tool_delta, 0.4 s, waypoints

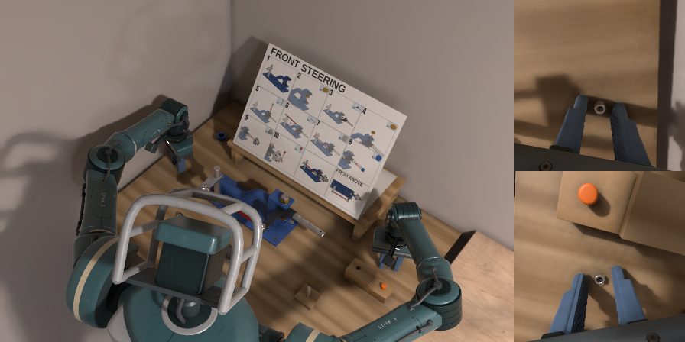R 374 1514 996, -1 100 0, -98 -1 19, 26. L -187 1521 1330, 0 100 0, -51 0 86, 26. Base. Camera 1533, 2 76 65, 100 -2 0

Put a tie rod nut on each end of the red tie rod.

R499500508500500499474 L500500505500501500474 B500500500
